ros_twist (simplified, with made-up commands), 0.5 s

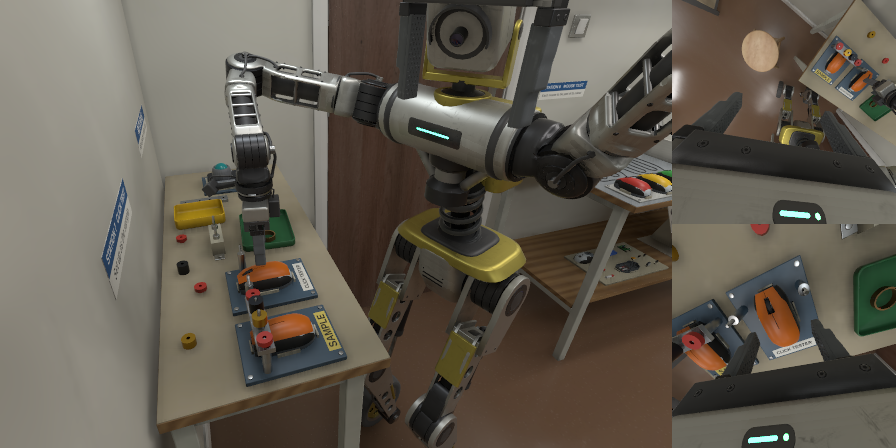R 385 -187 96, 0 1 -100, -49 -87 -1, 73. L 382 223 475, 0 0 -100, 0 -100 0, 110. Base. Camera 698 435 555, -55 -66 -51, -78 63 1

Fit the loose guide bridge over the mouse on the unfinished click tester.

right_twist: {linear: {x: -0.022, y: -0.197, z: 0.041}, angular: {x: 0.00, y: 0.01, z: -1.34}}
right_gripper: {position: 0.073}
left_twist: {linear: {x: 0.000, y: 0.000, z: 0.000}, angular: {x: 0.00, y: 0.00, z: 0.00}}
left_gripper: {position: 0.110}
cmd_vel: {linear: {x: 0.000, y: 0.000}, angular: {z: 0.000}}
